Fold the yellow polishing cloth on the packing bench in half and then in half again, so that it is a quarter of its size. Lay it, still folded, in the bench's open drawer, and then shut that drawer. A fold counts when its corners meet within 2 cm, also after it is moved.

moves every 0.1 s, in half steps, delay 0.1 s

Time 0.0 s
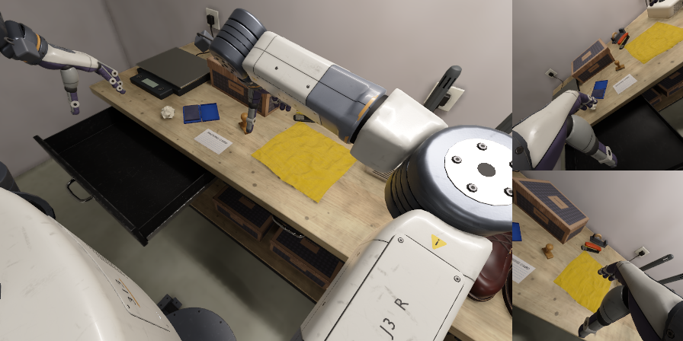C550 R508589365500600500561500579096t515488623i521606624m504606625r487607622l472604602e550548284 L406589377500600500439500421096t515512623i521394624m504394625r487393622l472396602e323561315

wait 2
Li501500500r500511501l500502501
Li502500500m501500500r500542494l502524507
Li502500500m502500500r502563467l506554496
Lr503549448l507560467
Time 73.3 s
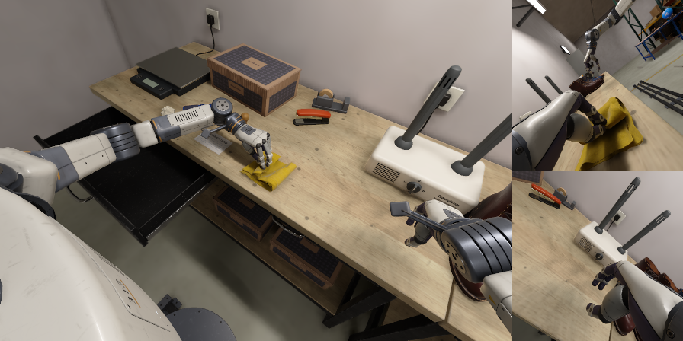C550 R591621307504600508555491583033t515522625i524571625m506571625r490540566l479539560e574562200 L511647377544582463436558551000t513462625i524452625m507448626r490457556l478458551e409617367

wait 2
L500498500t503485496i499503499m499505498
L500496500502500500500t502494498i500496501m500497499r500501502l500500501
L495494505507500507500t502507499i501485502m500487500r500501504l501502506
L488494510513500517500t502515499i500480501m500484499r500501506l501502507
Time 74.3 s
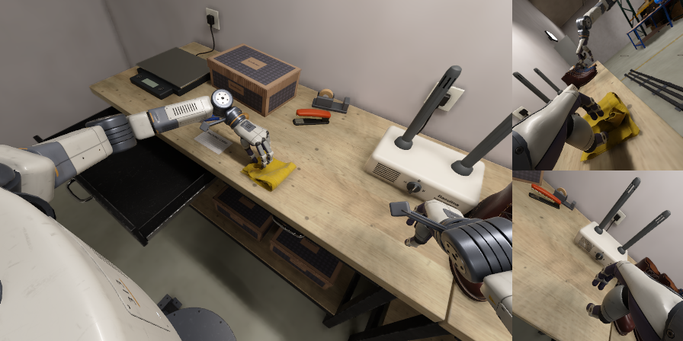C550 R591621307504600508555491583033t515522625i524571625m506571625r490540566l479539560e574562200 L508646380531592475429540558032t515477625i524431626m507430625r490459562l479461558e407611370

L478502518523500531500r500500502
L478502518523500529500r500500502
L476504518523500529500e502462513
L474500522522500524500e500464512
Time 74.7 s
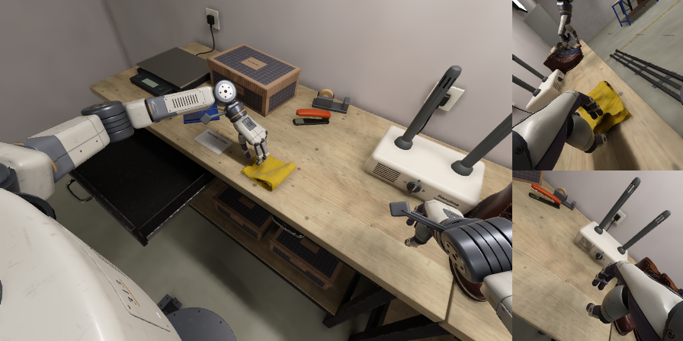C550 R591621307504600508555491583033t515522625i524571625m506571625r490540566l479539560e574562200 L502647385510599492423513562034t515477625i523429626m507429625r490459565l479461559e407603373

L471478523514500515500e492466511
L474458520e486474508
L500458498
L534472470
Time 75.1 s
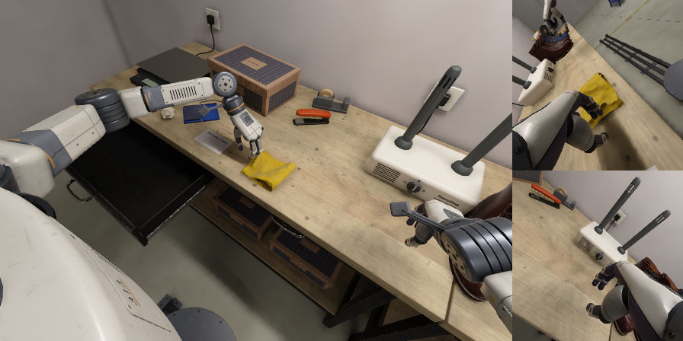C550 R591621307504600508555491583033t515522625i524571625m506571625r490540566l479539560e574562200 L496643389498600502422497563034t515477625i523429626m507429625r490459566l479461559e405596376

L557488453
L562496450
L552500459
L538500468
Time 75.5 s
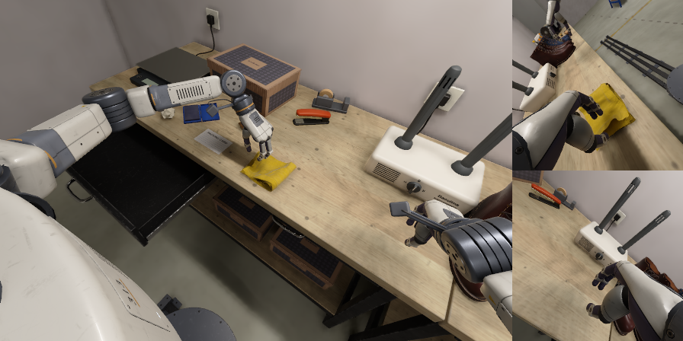C550 R591621307504600508555491583033t515522625i524571625m506571625r490540566l479539560e574562200 L505639382498600502422498563034t515477625i523429626m507429625r490459566l479461559e412596375

L519500483
hold
L500500500
hold
hold
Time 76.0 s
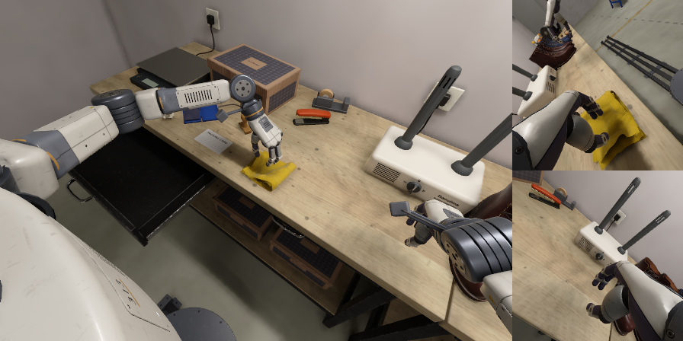C550 R591621307504600508555491583033t515522625i524571625m506571625r490540566l479539560e574562200 L511639377499600502422498563034t515477625i523429626m507429625r490459566l479461559e416596375

L519502507
L538506513
L556508518e565490489
L561510521e572490484
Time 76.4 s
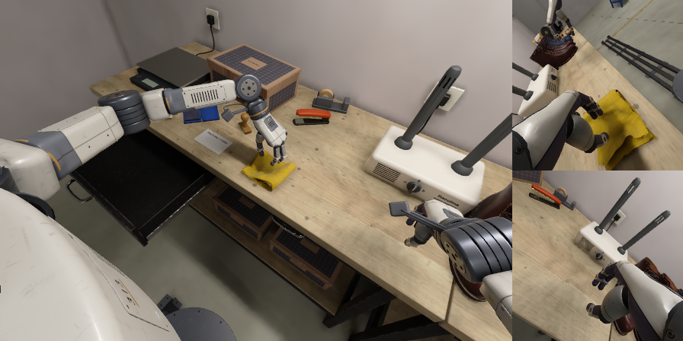C550 R591621307504600508555491583033t515522625i524571625m506571625r490540566l479539560e574562200 L516640379499600502422498563034t515477625i523429626m507429625r490459566l479461559e421596374

L554518518500500500500e568496482
L543526512e556500482
L525526507500502500500
L512524502
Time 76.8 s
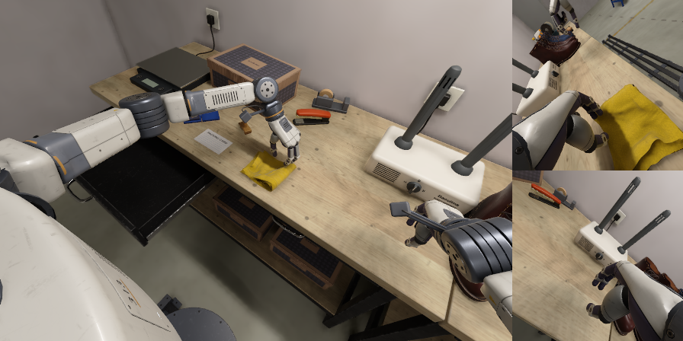C550 R591621307504600508555491583033t515522625i524571625m506571625r490540566l479539560e574562200 L526644382498600501423498563034t515477625i523429626m507429625r490459566l479461559e434595370

L507520497
L511514494
L516506493
L518504493
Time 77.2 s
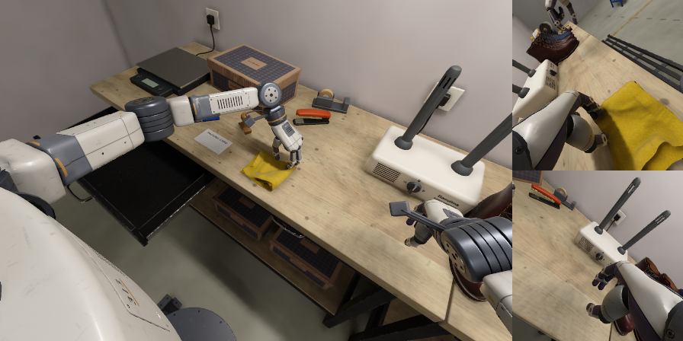C550 R591621307504600508555491583033t515522625i524571625m506571625r490540566l479539560e574562200 L528648382498600501423498564034t515477625i523429626m507429625r490459566l479461559e438596368

L511500496
hold
hold
hold
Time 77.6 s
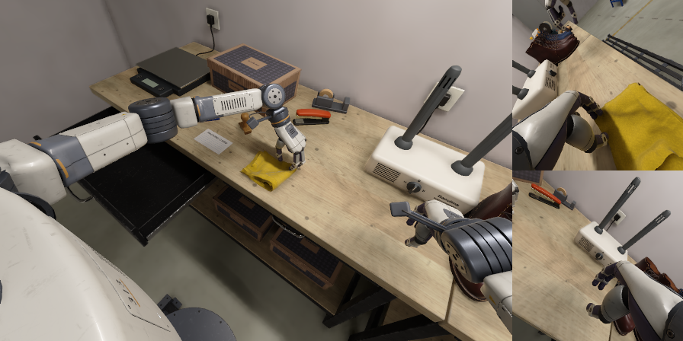C550 R591621307504600508555491583033t515522625i524571625m506571625r490540566l479539560e574562200 L530648381498600501423498564034t515477625i523429626m507429625r490459566l479461559e440596367

hold
L504500499
L508500499
L511500498
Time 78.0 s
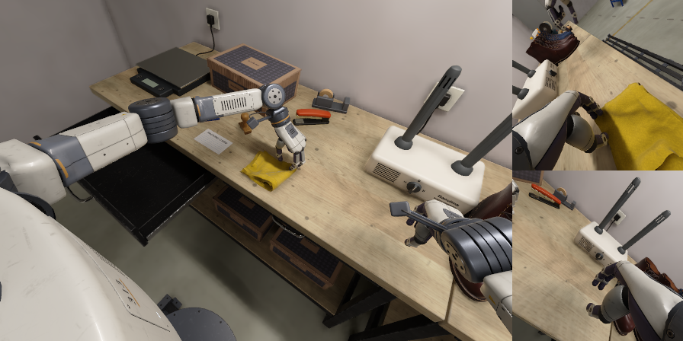C550 R591621307504600508555491583033t515522625i524571625m506571625r490540566l479539560e574562200 L531648381498600501423498564034t515477625i523429626m507429625r490459566l479461559e440596367

L508500499500498500500
L506500499
hold
hold
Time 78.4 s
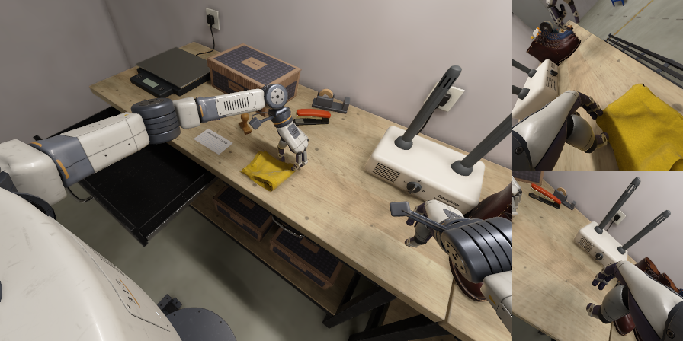C550 R591621307504600508555491583033t515522625i524571625m506571625r490540566l479539560e574562200 L532648381498600501422498563034t515477625i523429626m507429625r490459566l479461559e442596366

hold
L494486501
L485472505
L467476512
L454492520
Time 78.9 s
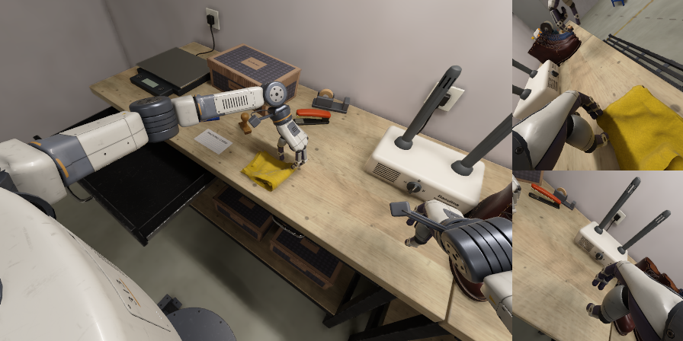C550 R591621307504600508555491583033t515522625i524571625m506571625r490540566l479539560e574562200 L531645381498600501422498563034t515477625i523429626m507429625r490459566l479461559e441595367

L458508521
L469520515500502498500
L487524506
L500520502500500500500
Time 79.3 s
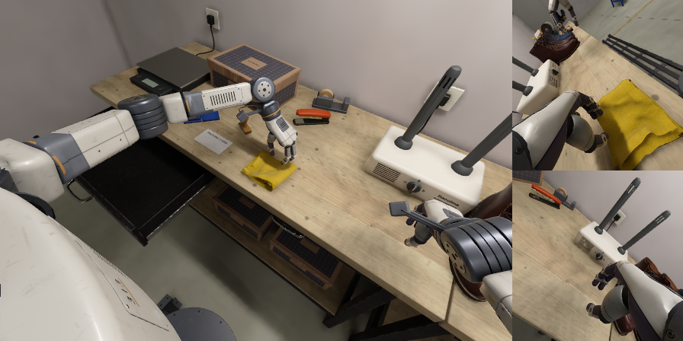C550 R590621307504600508555491583033t515522625i524571625m506571625r490540566l479539560e574562200 L523646385499600501423498563034t515477625i523429626m507429625r490459566l479461559e433597370

L509514496
L513508494
L515504495
L515502497
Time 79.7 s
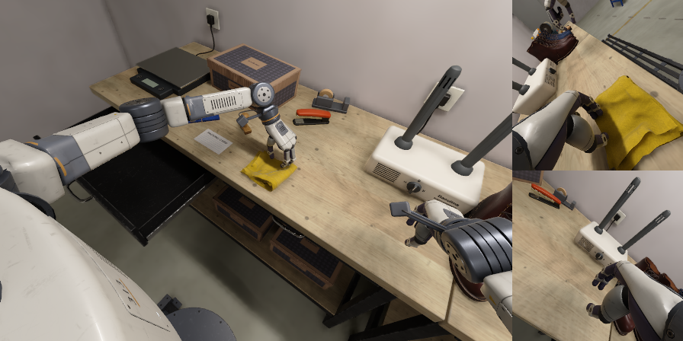C550 R591621307504600508555491583033t515522625i524571625m506571625r490540566l479539560e574562200 L524649384499600501423498563034t515477625i523429626m507429625r490459566l479461559e434598369

L511500496
hold
hold
hold
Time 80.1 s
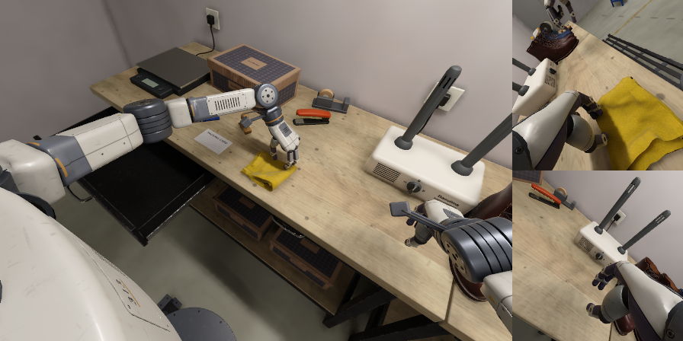C550 R591621307504600508555491583033t515522625i524571625m506571625r490540566l479539560e574562200 L526649383499600501423498563034t515477625i523429626m507429625r490459566l479461559e436598369

L502500498
L507500497
L511500496
L511500496
hold
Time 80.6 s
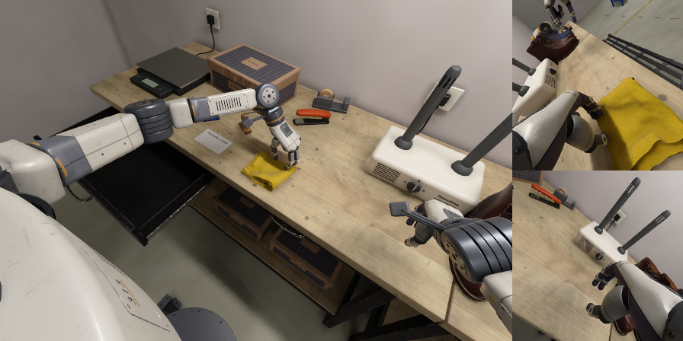C550 R591621307504600508555491583033t515522625i524571625m506571625r490540566l479539560e574562200 L527649383499600501423498563034t515477625i523429626m507429625r490459566l479461559e437598368

L502500498
hold
hold
L496480501501500504500
L489462504503500507500e496470511
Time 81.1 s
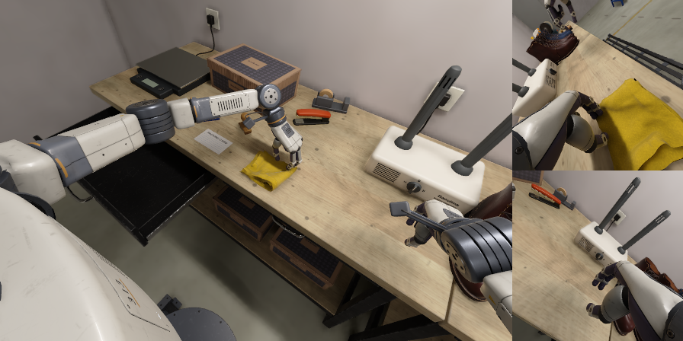C550 R591621307504600508555491583033t515522625i524571625m506571625r490540566l479539560e574562200 L528649383499600501423498563034t515477625i523429626m507429625r490459566l479461559e438598368

L471464515510500512500
L449484523515502517500
L438508529517502521500
L440524528515500521500
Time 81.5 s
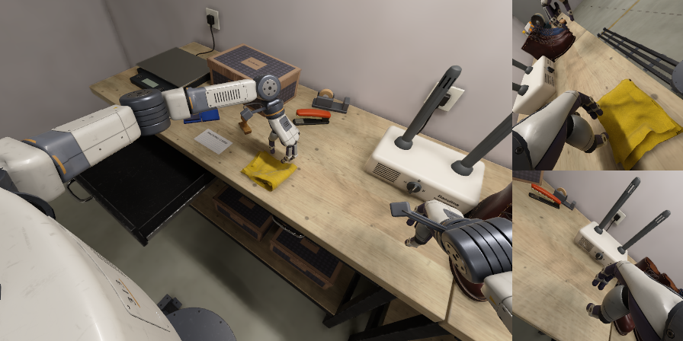C550 R591621307504600508555491583033t515522625i524571625m506571625r490540566l479539560e574562200 L522643385491599508424488563034t515477625i523429626m507429625r490459566l479461559e435592371

L460536519510500514500
L482540509505500507500
L496536501
L498530500502500502500
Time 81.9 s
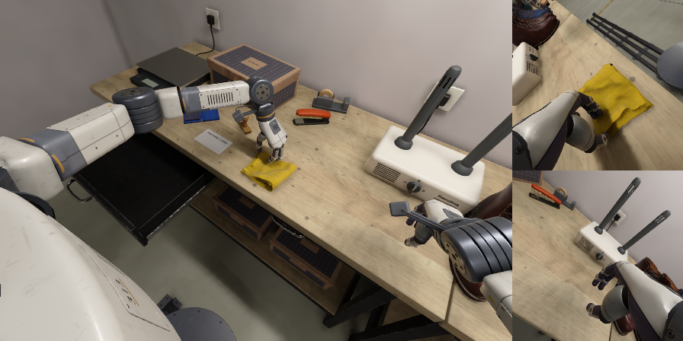C550 R591621307504600508555491583033t515522625i524571625m506571625r490540566l479539560e574562200 L513649390481597515426476562033t515477625i523430625m507429625r490459566l479461559e431593372

L495530503
Li501495501
Lm500495503
Li502493502m500494503
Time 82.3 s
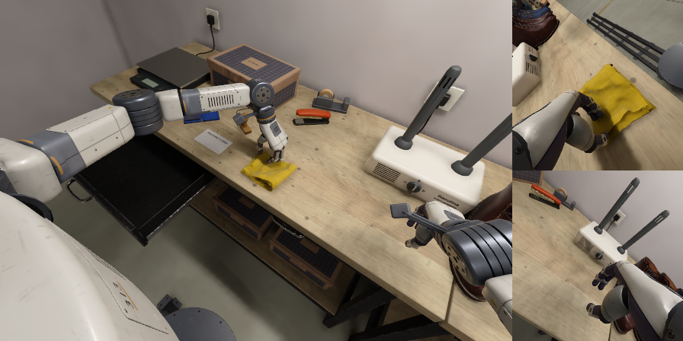C550 R591621306504600508555491583033t515522625i524571625m506571625r490540566l479539560e574562200 L514650389482597516425476562029t515477625i523434624m506433624r490459566l479461559e431594372

Li502492502m500493503
L493520507498500500500i502491503m500492503
L492508509490500490500i502490503m500492503
L493498507483500483500i502490502m500492503
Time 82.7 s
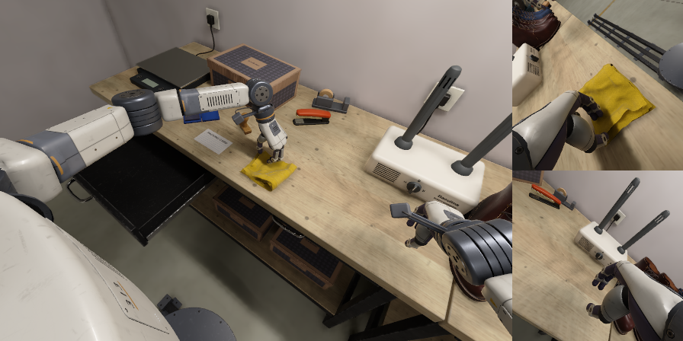C550 R591621306504600508555491583033t515522625i524571625m506571625r490540566l479539560e574562200 L513649390484598514425478562031t515477625i523432625m506431625r490459566l479461559e430594372

L495488505480500478500
L495480503478500476500e471512505
L495480503476498473500i499503500m500501500e471514503
L495486505477498471500i499506499m500504499e474520499
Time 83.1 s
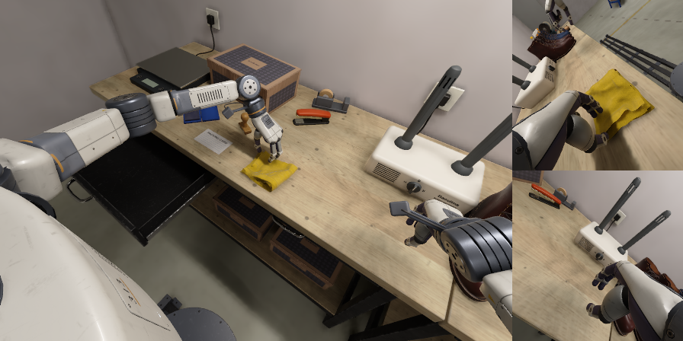C550 R591621307504600508555491583033t515522625i524571625m506571625r490540566l479539560e574562200 L512647390500600499423501564039t515477625i525423626m506424627r490459566l479461559e425597373

L495492505479498472500i499505499m500504498
L495496505483500479500
Lm500501499
hold
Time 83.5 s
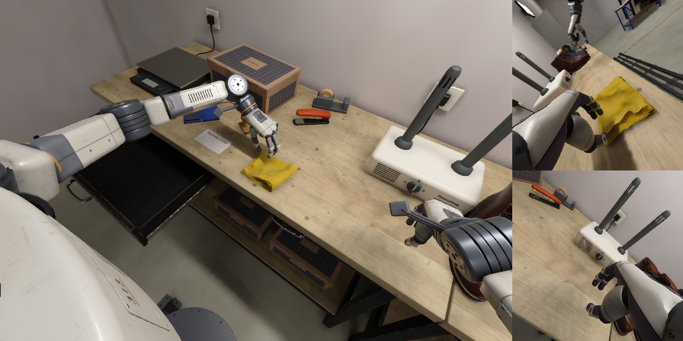C550 R591621307504600508555491583033t515522625i524571625m506571625r490540566l479539560e574562200 L512645391517597485425523562034t515477625i524429625m506428625r490459566l479461559e420602372

hold
hold
L500510500
L498520500498500498500
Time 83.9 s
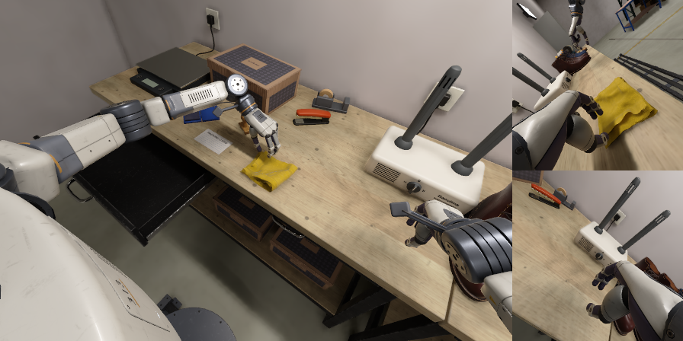C550 R591621307504600508555491583033t515522625i524571625m506571625r490540566l479539560e574562200 L512645390517597485425523562034t515477625i524429625m506429625r490459566l479461559e420602372

L498524500
L500518500
L502512500
L500508500
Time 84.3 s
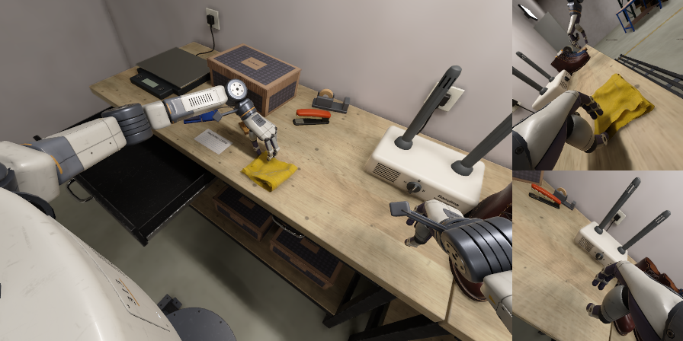C550 R591621307504600508555491583033t515522625i524571625m506571625r490540566l479539560e574562200 L512649390518597485425524562033t515477625i524429625m506429625r490459566l479461559e420604371

L500508500
hold
Lt500501500
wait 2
L504506501t499502500
L505506505
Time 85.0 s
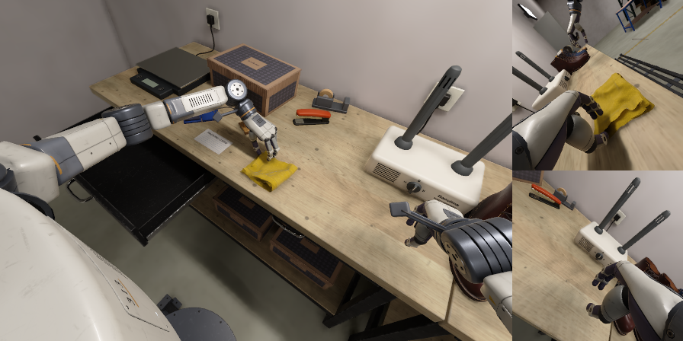C550 R591621307504600508555491583033t515522625i524571625m506571625r490540566l479539560e574562200 L512649390518597485425524562033t515476624i524429625m506429625r490459566l479461559e420604371

L507506507
L507506507
L507504507t499503501
L507504507t498503501
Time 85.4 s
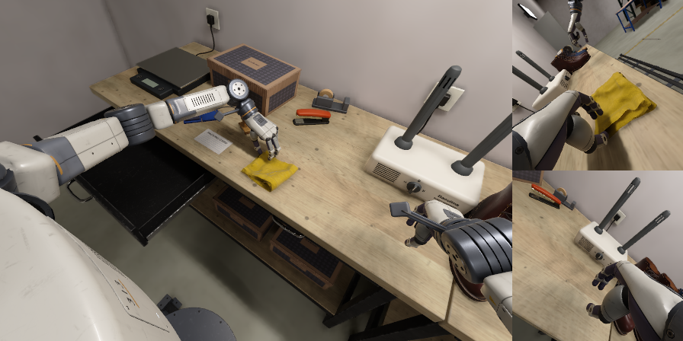C550 R591621307504600508555491583033t515522625i524571625m506571625r490540566l479539560e574562200 L513649391518597485425524562032t516476624i524429625m506429625r490459566l479461559e423604371

Lt498504501
hold
hold
L501506506
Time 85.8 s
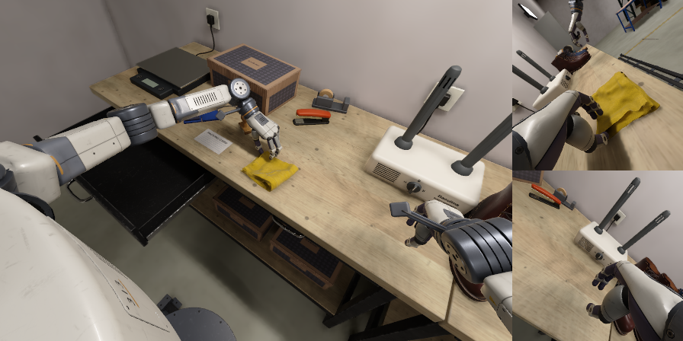C550 R591621307504600508555491583033t515522625i524571625m506571625r490540566l479539560e574562200 L514649392518597485425524562033t516477624i524429625m506429625r490459566l479461559e424603371

L504502509
L503490507t497504500
L500474500
L495458485505500505500t500500499
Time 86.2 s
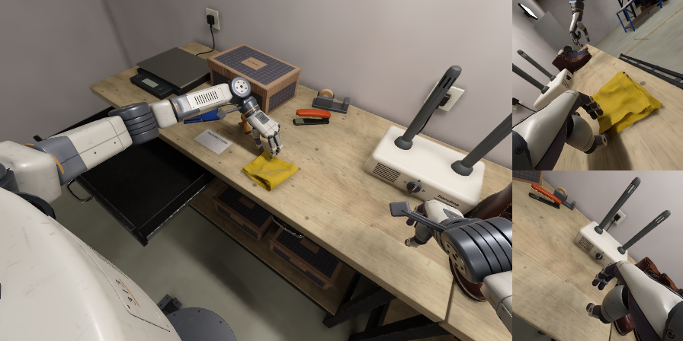C550 R591621307504600508555491583033t515522625i524571625m506571625r490540566l479539560e574562200 L515648393518597485425524562036t514480625i524429625m506429625r490459566l479461559e425603371

L492454466512502512500t501498500
L489466447517502519500t502498500e467472516
L489484439518502522500
L491494446517502519500t501499500
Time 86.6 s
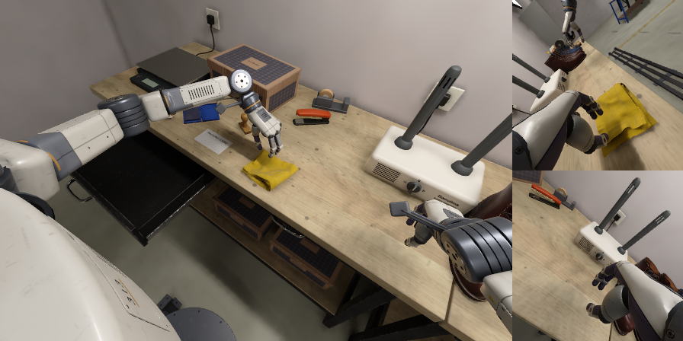C550 R591621307504600508555491583033t515522625i524571625m506571625r490540566l479539560e574562200 L512640385508599494424510564035t515478624i524429625m506429625r490459566l479461559e420599373

L495496459512502514500t500499500
L496498479506502509500
hold
L500500500500500500500
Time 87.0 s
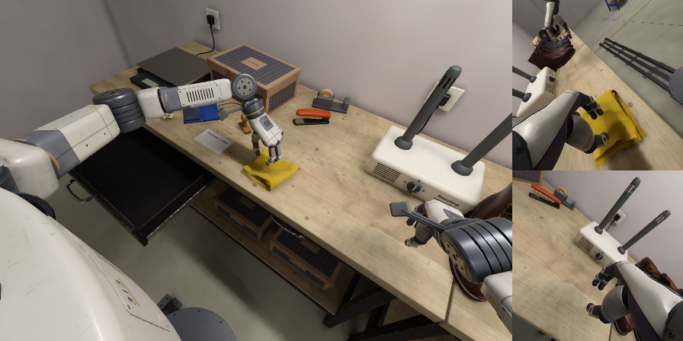C550 R591621307504600508555491583033t515522625i524571625m506571625r490540566l479539560e574562200 L511639379498600502424498565034t515477624i524429625m506429625r490459566l479461559e417596375

hold
hold
L502514500
L504530501
L504542503498498500500
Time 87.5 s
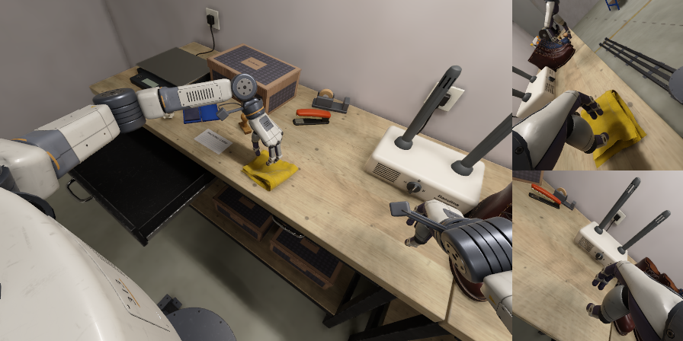C550 R591621307504600508555491583033t515522625i524571625m506571625r490540566l479539560e574562200 L511640379499600502424498565034t515477624i524429625m506429625r490459566l479461559e418596374

L502542502
L500534502500498500500
L502524500
L500518498
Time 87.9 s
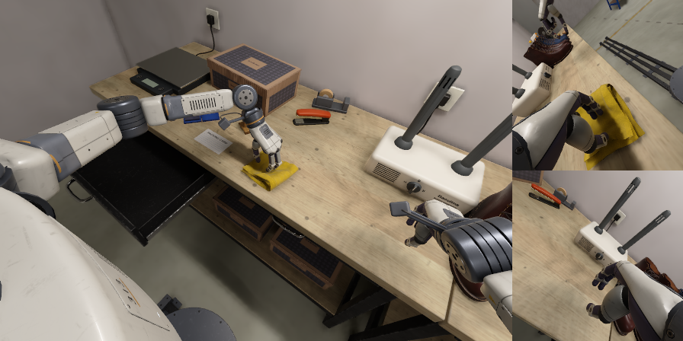C550 R591621307504600508555491583033t515522625i524571625m506571625r490540566l479539560e574562200 L511648379499600501423499564034t515477624i524429625m506429625r490459566l479461559e418600373

L500516498
L500512500
hold
hold
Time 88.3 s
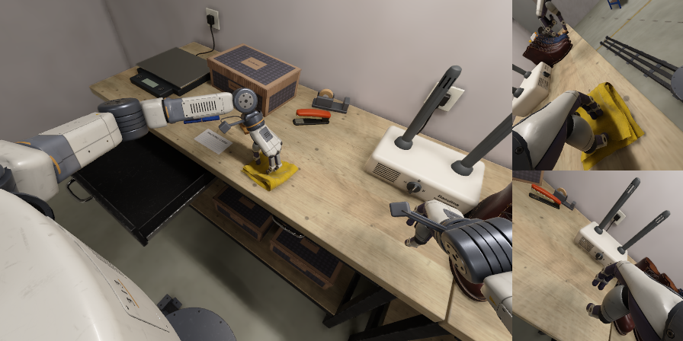C550 R590621307504600508555491583033t515522625i524571625m506571625r490540566l479539560e574562200 L512650379500600501423499564033t515478624i524430625m506429625r490459566l479461559e418601373

Lt500495500i500504500m500504501
hold
L498510502t500495500i500504500m500504500
Lt500495500i500504500m500505500
Lt500495500i500504500m500505500
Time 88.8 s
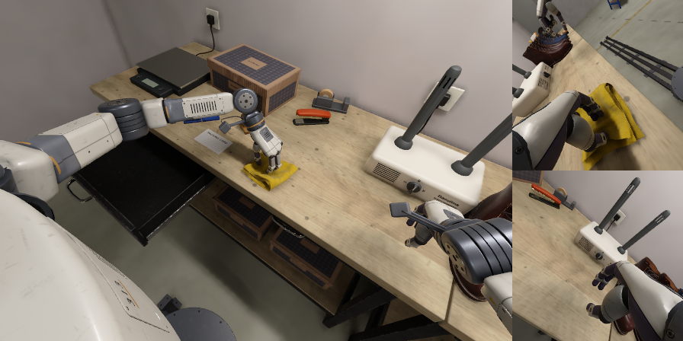C550 R591621307504600508555491583033t515522625i524571625m506571625r490540566l479539560e574562200 L512650379500600501423499564026t515474625i524433625m506433625r490459566l479461559e419601373

Lt500495500i500504500m500505500
Lt501494500i500504500m500505500
Lt501494499i500504500m500505500
L500510502500500502500t501494499i500504500m500505500
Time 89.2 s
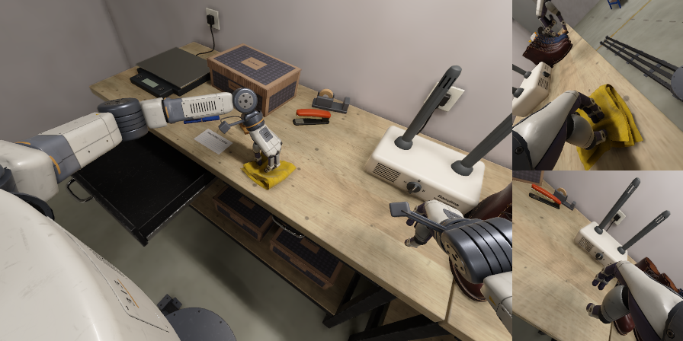C550 R590621307504600508555491583033t515522625i524571625m506571625r490540566l479539560e574562200 L512650379499600501423499564017t514470625i524437625m506439625r490459566l479461559e418601373

Lt500494500i500504500m500505500
Li500504500m500505500
Lt500495500i500504500m500505500
L498512502t500493499i500505500m500506500
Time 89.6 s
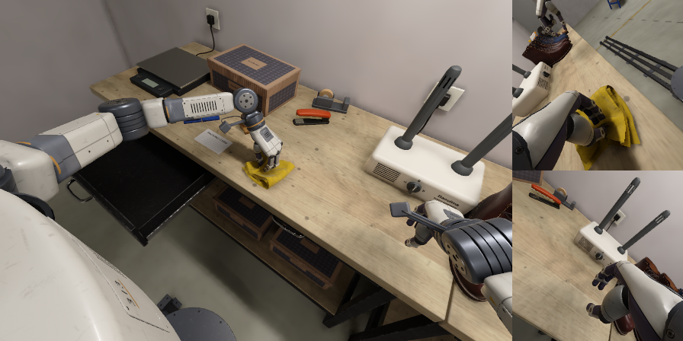C550 R591621307504600508555491583033t515522625i524571625m506571625r490540566l479539560e574562200 L512650379499600501423499564007t515466625i524442625m506445626r490459566l479461559e419601373

Lt500492499i500505500m500506500
Lt500498499i500505500m500506500
Li500506499m500501499
Li499506499
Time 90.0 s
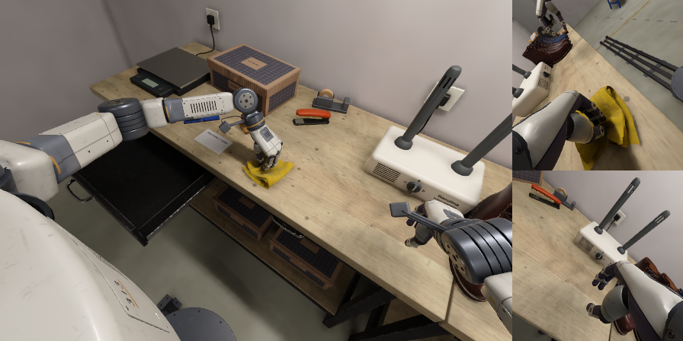C550 R591621307504600508555491583033t515522625i524571625m506571625r490540566l479539560e574562200 L512650379499600501423499564002t514465626i524447626m507449626r490459566l479461559e419601373

Lt501489497i499503499m499504498
Lt502483495i498504498m499508497r500500497l500500498
Lt503477492i497507496m499511495l501500497
Lr500500497
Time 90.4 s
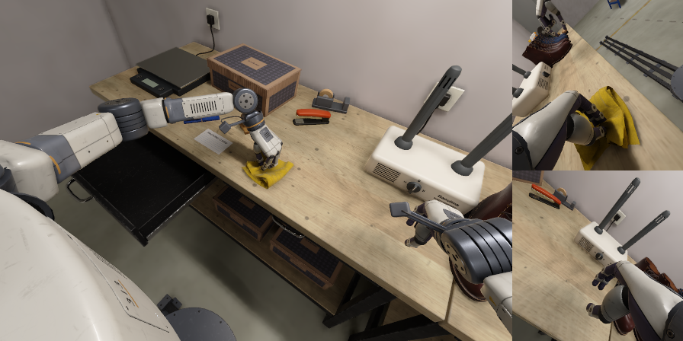C550 R590621307504600508555491583033t515522625i524571625m506571625r490540566l479539560e574562200 L512650379499600501423499564000t514465625i524449626m506449626r490459565l479461559e419601373

Lr500500497l501499497
Li498508497r500500497
L498512502r500500497l500500498
Lr500500497l500500498
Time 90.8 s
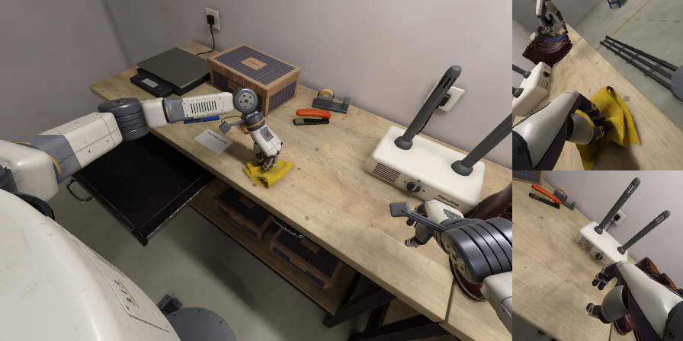C550 R591621307504600508555491583033t515522625i524571625m506571625r490540566l479539560e574562200 L512650379499600501423499564000t515464625i524449625m509449625r490459561l479460555e419601373

L498502500t502480493i498507497m497509496l500500498
L500486498t502482494i498506497m497508496r500499498l500499498
L502460498t502483495i498505498e501476508
L505432495t502484495i499505498m498508496r499499498l500499499e500460512
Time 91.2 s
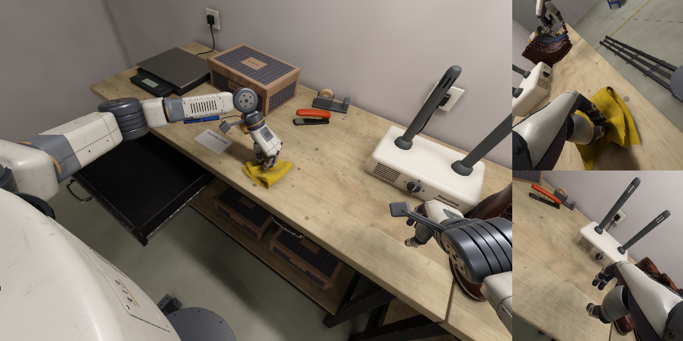C550 R591621307504600508555491583033t515522625i524571625m506571625r490540566l479539560e574562200 L512649379499600501423498564000t514464625i523449625m507449626r490459558l479460553e419601373

L501416492t502485495r499499499l500499499e500458512
L499414492i499505498
L497414493498498500500t502486496m499508497r500499499
L495416493498496500500r500499499
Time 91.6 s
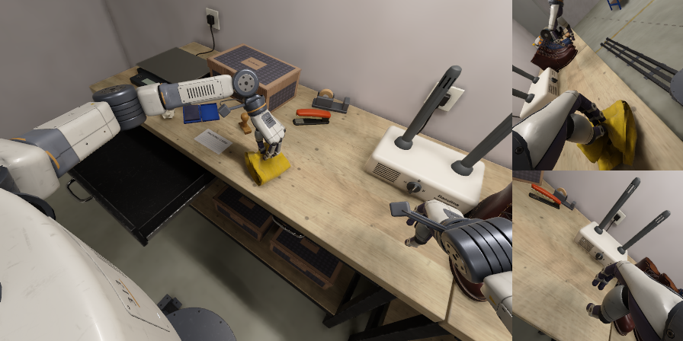C550 R591621307504600508555491583033t515522625i524571625m506571625r490540566l479539560e574562200 L512634377499600501423498564000t514463625i524449625m506449626r490458556l478458551e418593375

L493426495498496500500
L493446495498496500500m500507496
L496466497
L498484500
